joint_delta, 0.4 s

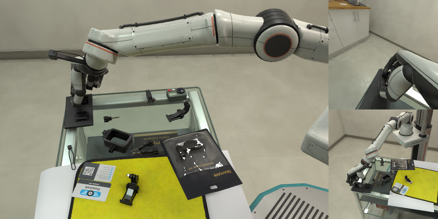R joints -40 70 30 -50 65 76, 800 516 919, 14 33 -94, 84 -54 -7, 9, tips 24 43 155, 25 86 157, 9 62 93, -14 58 83, -30 57 75. Torso joints 533. Camera 60 905 1565, 50 -56 -66, -74 -67 0

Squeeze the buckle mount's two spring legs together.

R500500500500500500504t500497500i500503500m500500502r500500502l500499501
